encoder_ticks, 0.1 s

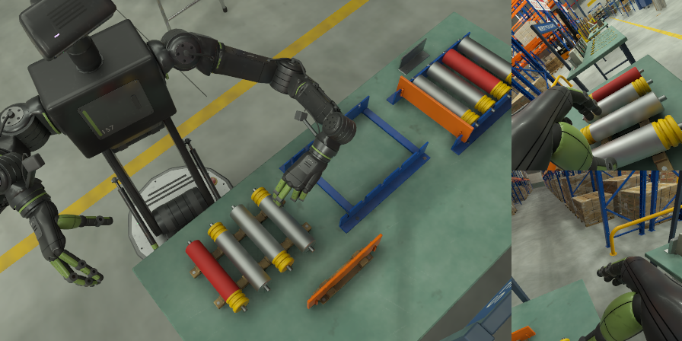R joints 91 51 -48 124 -117 91 -71, 482 -146 423, 42 61 -67, 86 -50 9, 96, tips 15 -12 123, 21 106 124, 4 106 125, -13 107 122, -28 104 102. L joints 32 52 -12 89 108 -84 -57, 464 279 139, 6 -36 -93, -26 89 -36, 62, tips 15 -9 124, 24 -85 125, 6 -86 125, -10 -40 66, -22 -39 60. Torso joints 447. Base. Camera 907 37 1240, -44 16 -88, 50 86 -9
3083,2625,1504,3456,711,3081,1235,96,15,-12,123,21,106,124,4,106,125,-13,107,122,-28,104,102,2411,2639,1907,3065,3278,1088,1395,62,15,-9,124,24,-85,125,6,-86,125,-10,-40,66,-22,-39,60,447,0,0,2048

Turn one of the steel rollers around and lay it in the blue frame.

3083,2626,1504,3458,712,3081,1236,96,15,-12,123,21,106,124,4,106,125,-13,107,122,-28,104,102,2422,2595,1880,3012,3265,1064,1294,62,15,-8,124,24,-86,125,6,-86,125,-10,-40,66,-21,-39,60,447,0,0,2048
